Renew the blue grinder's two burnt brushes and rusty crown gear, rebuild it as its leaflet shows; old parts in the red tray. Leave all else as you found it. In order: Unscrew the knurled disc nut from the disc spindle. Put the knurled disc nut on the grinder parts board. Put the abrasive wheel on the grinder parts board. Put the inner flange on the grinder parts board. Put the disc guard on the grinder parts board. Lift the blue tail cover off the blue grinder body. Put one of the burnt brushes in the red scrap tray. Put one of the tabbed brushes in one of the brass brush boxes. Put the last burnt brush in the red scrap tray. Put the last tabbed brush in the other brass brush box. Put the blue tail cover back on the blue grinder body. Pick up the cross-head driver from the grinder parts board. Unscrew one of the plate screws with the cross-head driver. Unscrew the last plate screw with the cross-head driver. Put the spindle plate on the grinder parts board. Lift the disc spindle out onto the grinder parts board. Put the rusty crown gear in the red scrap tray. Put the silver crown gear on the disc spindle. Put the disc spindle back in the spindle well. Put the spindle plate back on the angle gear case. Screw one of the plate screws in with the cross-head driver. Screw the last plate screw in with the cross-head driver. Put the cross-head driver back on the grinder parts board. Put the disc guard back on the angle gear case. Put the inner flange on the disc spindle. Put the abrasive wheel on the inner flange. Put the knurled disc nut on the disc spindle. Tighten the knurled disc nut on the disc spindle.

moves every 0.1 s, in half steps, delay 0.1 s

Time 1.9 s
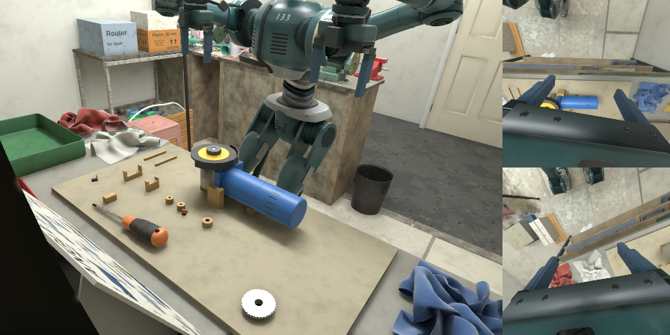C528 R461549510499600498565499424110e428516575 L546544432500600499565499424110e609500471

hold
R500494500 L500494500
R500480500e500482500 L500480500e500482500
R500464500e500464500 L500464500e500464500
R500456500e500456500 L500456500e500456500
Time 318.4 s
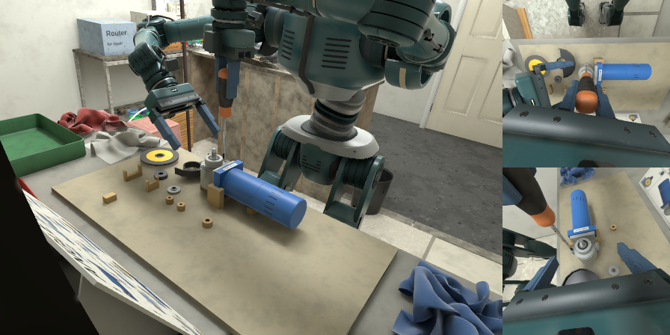C528 R473575423559565453438499421110e428536523 L488549425499600499552500415029e547503379

hold
R507500505 L502506500500494500500
R512500512 L502502500500484500500e502490502
R515502516 L500482500500486498500
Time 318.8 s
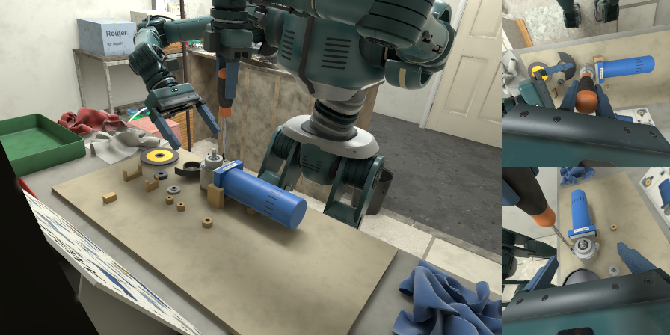C528 R474575423559565453438499421110e428536524 L488549425499600499552500414029e547503379

R515500518 L500458500
R515500518 L500444500
R515500518 L502448500500492500500
R515500518e502490512 L500470500498456500500
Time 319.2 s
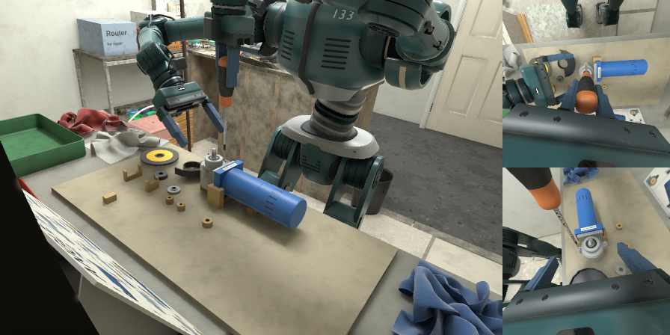C528 R478575428559565453438499421110e428535528 L488541425500600499557499418029e547496380

R515500518 L500490500498418500500
R513498518500502500500 L500498500500402502500
R513500516 L500498500500398502500
R508500511 L500500502500398500500e507474507
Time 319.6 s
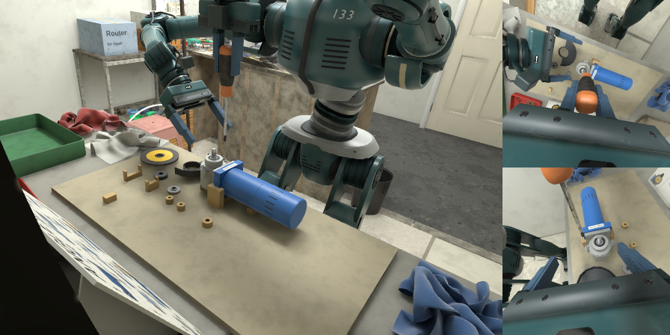C528 R481575432559565452438499422110e429533531 L488538425500600499594499465029e549492382

L500500502500398500500
L498500500500396500500
L500500498500396500500
L500498498500396500500e510472511
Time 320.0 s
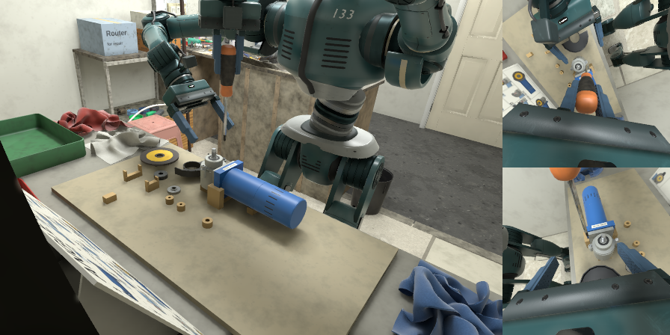C528 R481575432559565452438499422110e429533531 L488538425502600499591499542029e550486383

L500498500500398502500
L500500500500398502500
L500500500500398500500e509470517
L500500500500398500500
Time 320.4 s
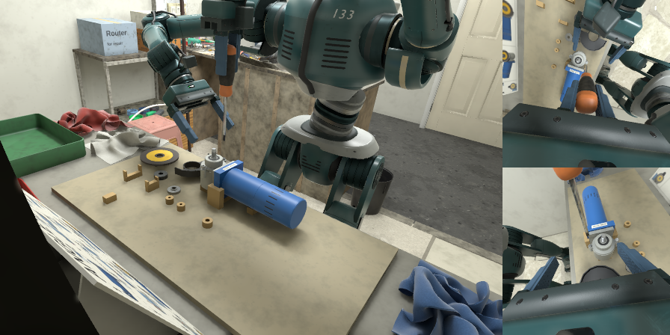C528 R481575432559565452438499422110e429533531 L488538425501600500535499594029e552480386

L500498500500396500500
L500500500500396500500
L500500500500398500500
L500500500500398500500e508466527
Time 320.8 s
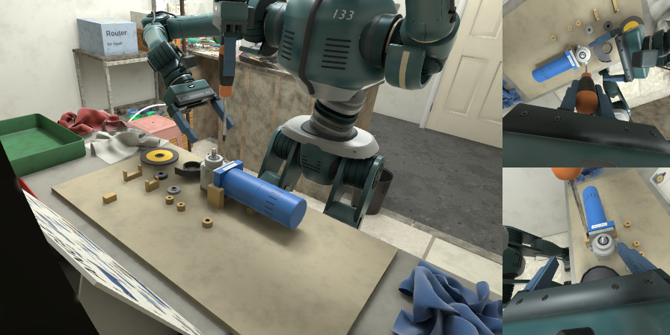C528 R481575432559565452438499422110e429533531 L487538425500600501459499591029e554474390

L500500500500398500500
L500498500500396500500
L500498500500396500500
L500500500500398500500
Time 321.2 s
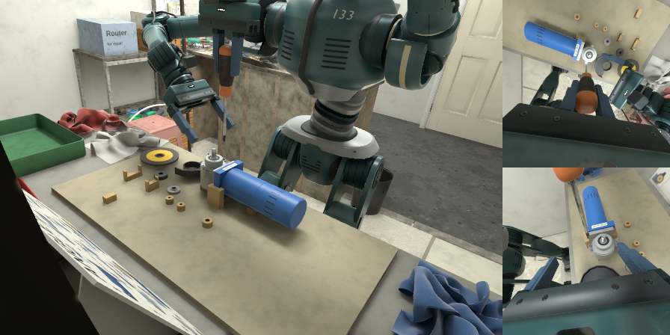C528 R481575432559565452438499422110e429533531 L488538425499600501406499535029e556467397

L500500500500398500500
L500498500500398498500
L499498496500404500500e502470542
L487496482500440500500
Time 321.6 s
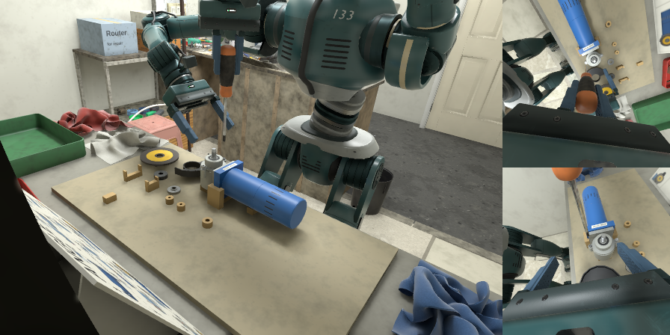C528 R481575432559565452438499422110e429533531 L488538425499600501408500460029e556461405

L473496466500478500500
L461508453
L456522448
L468530460
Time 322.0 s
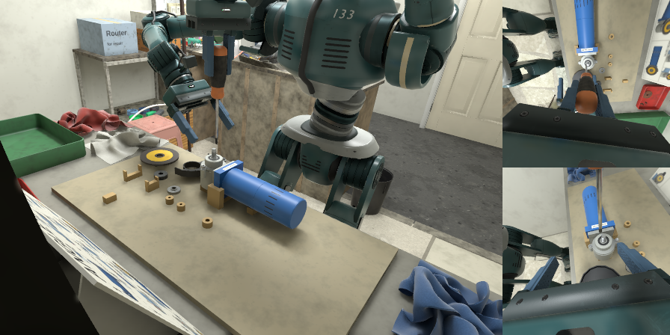C528 R481575432559566452438499422110e429533531 L481539416499600501417500444029e551465403

L485534478
L495530491
L498522498
hold
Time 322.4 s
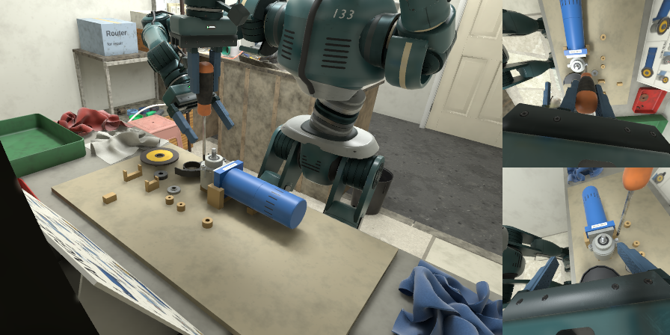C528 R481575432559566452438499422110e429533531 L478546412499600501417499444029e548468401

L500502500
hold
hold
L498502502
L498506502
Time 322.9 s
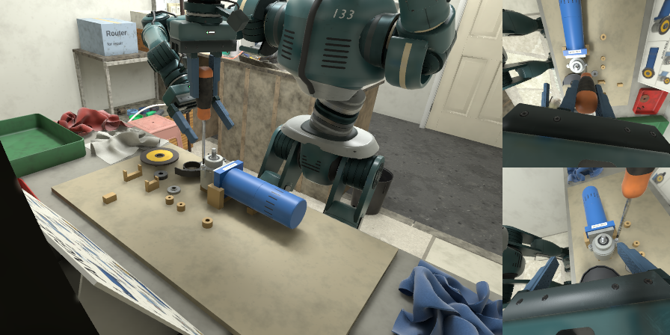C528 R481575432559565452438499422110e429533531 L478547412499600501417499444029e548469401

L500510502
L500512500500508500500
L500510500500544500500
L500506500500584500500
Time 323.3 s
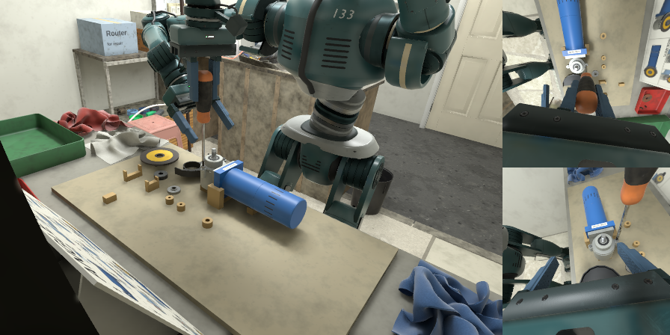C528 R481575432559565452438499422110e429533531 L478548412499600501410499456029e548470400

L500506500500602500500
L500504500500606500500
L500504500500606500500
L500504500500606500500
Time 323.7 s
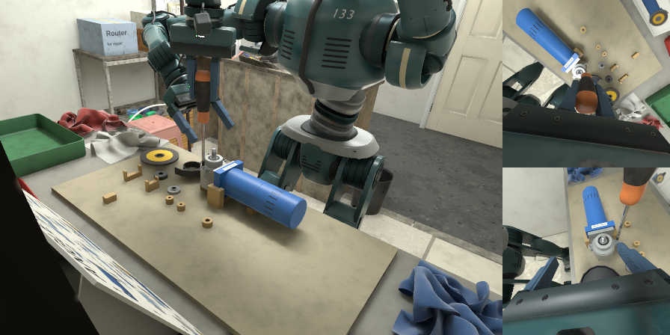C528 R481575432559565452438499422110e429533531 L477548413500600501405500532029e548476394

L500504498500606500500
L500504498502606500500e501524480
L500506498502606500500
L500506500500606500500
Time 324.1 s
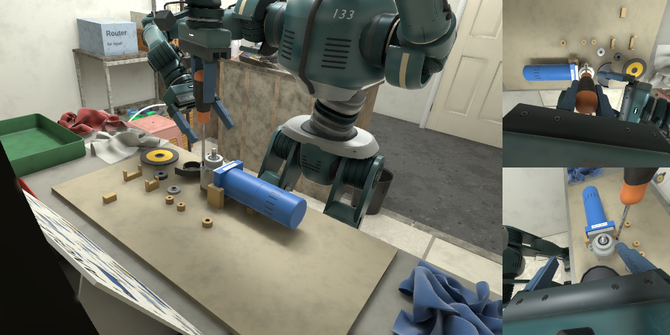C528 R481575432559566452438499422110e429533531 L477549413501600501457499590029e548481389

L500506500500606500500
L500506500500604500500
L500504500500604500500
L500504498500606500500
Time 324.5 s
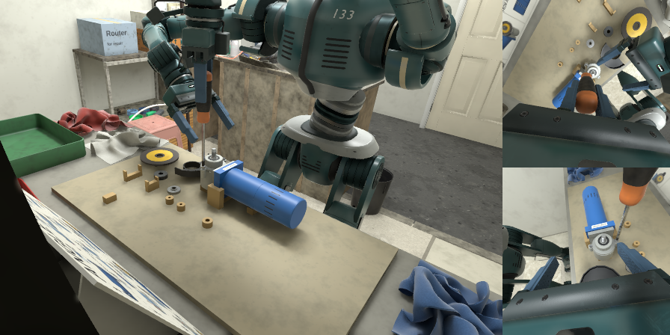C528 R481575432559566452438499422110e429533531 L477549413501600500533500594029e547487386

L502504498502606500500e502522486
L502506498502606500500
L500504500500606500500
L500504500500606500500
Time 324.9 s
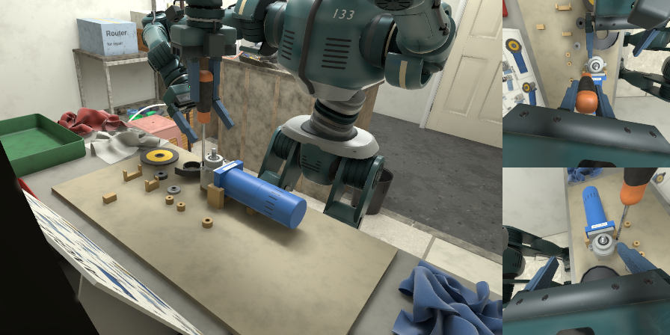C528 R481575432559566452438499422110e429533531 L478549413501600499591500542029e547492383

L500506498500606500500
L500506498500606500500e497516494
L500506500500604498500
L500504500500606498500
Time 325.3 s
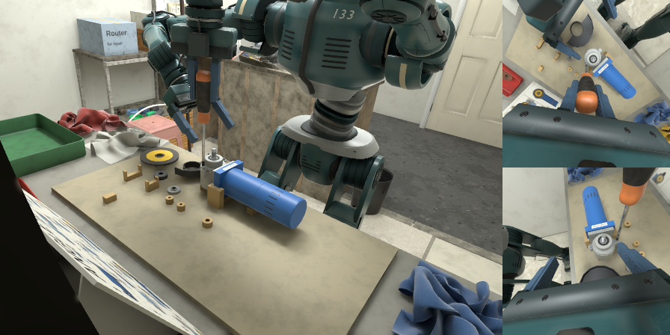C528 R481575432559566452438499422110e429533531 L478549413500600499594499465029e546495382

L500506500500606500500
L500506500500606500500
L500506500500606500500
L500504498500606498500
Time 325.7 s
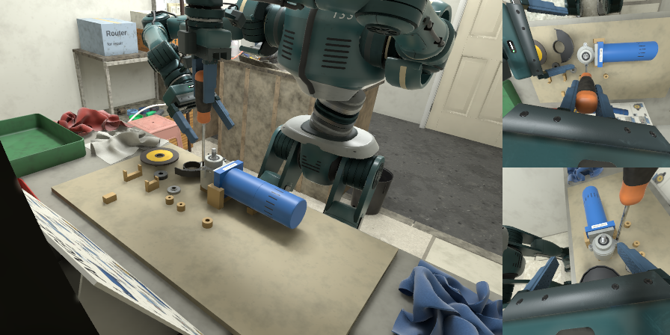C528 R481575432559566452438499422110e429533531 L478549413499600499541499409029e546499381

L500504498500606498500e498512498
L500504500500598500500
L500504500500562500500
hold
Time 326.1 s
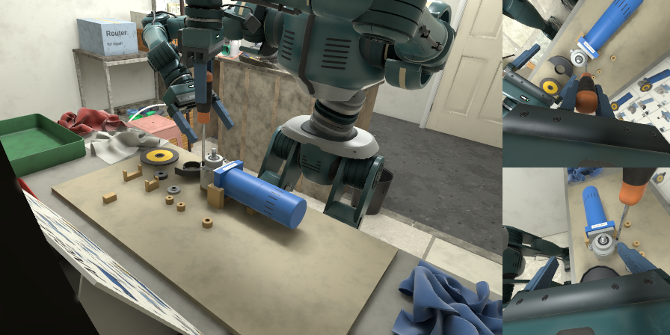C528 R481575432559565452438499422110e429533531 L478549413499600500479499402029e545501380

hold
hold
L500494500
L500486500500494500500
L500486500500456500500
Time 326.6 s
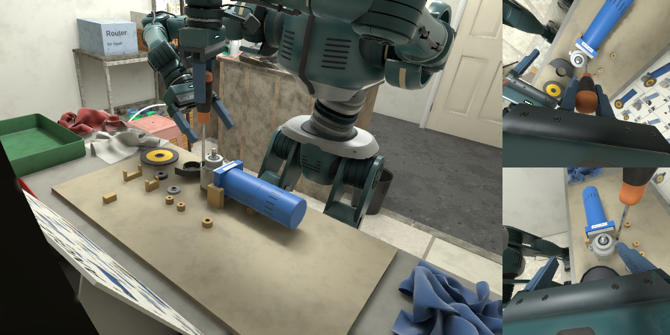C528 R481575432559565452438499422110e429533531 L478548413499600500476499403029e545501380

L500494500500416500500
L500500500500398500500
L500500500500394500500e505480503
L500500500500396500500
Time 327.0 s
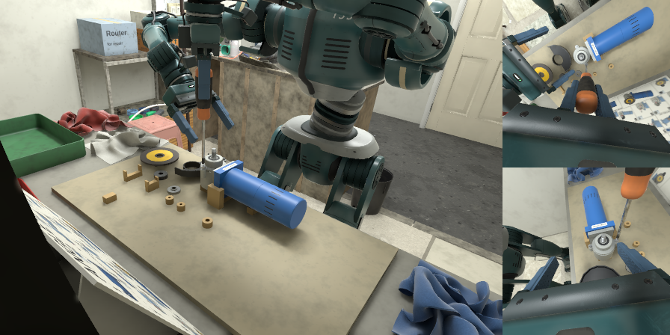C528 R481575432559565452438499422110e429533531 L478547413499600499537499407029e546498381

L502500500500394500500
L500500500500394500500
L500500500500394500500
L500500500500394500500e505478507
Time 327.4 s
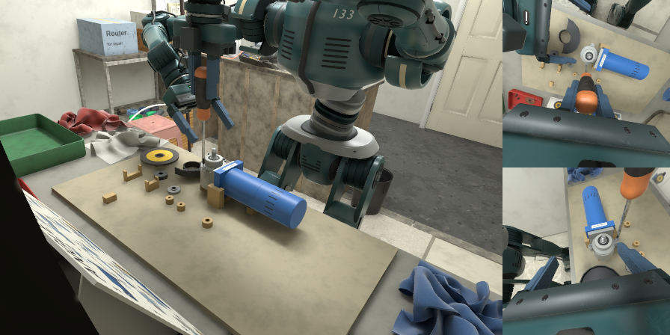C528 R481575432559566452438499422110e429533531 L478547413501600499592499462029e546495382

L500498500500394500500
L500498500500394500500
L500500500500396502500
L500500500500396500500
